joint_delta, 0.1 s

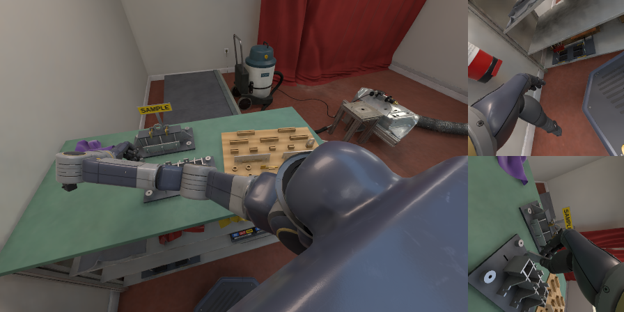R joints -12 63 -44 47 -13 -98 41, 639 -90 1010, -10 -53 -84, 96 -29 7, 0, tips 14 40 124, 23 54 126, 5 53 126, -10 43 55, -22 42 51. L joints -26 -31 8 36 17 31 4, 92 271 522, 0 0 -100, -100 0 0, 96, tips 15 12 123, 21 -106 124, 4 -106 125, -13 -107 122, -28 -104 102. Torso joints 652. Base. Head -45 48. Camera 89 -54 1512, 47 -47 -74, -70 -71 0

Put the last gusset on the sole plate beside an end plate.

R450539522371496502572500t501522491i498489496m500489494r500500500l500500500
